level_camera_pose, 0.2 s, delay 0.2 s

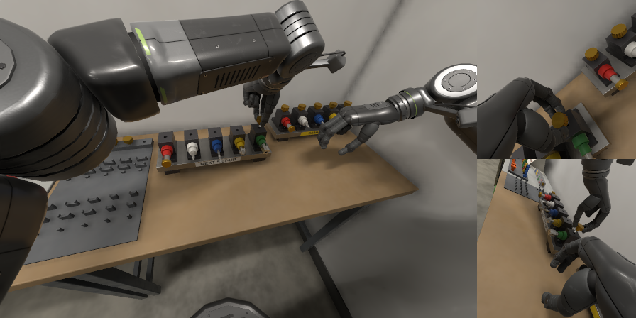R 271 265 315, -27 96 -7, -94 -25 22, 40, tips 15 19 125, 23 74 125, 6 75 125, -10 40 66, -21 39 60. L 80 241 392, 0 100 0, 15 0 -99, 18, tips 15 -30 124, 24 -63 125, 7 -63 125, -10 -43 56, -22 -42 51. Base. Head -15 31. Camera 361, 5 72 69, 100 -7 0
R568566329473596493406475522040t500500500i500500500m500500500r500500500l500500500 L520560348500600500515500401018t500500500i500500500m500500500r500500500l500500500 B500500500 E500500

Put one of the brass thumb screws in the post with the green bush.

Rr501500500 L520562348500600501515501401003t501489497i499506498m500505498
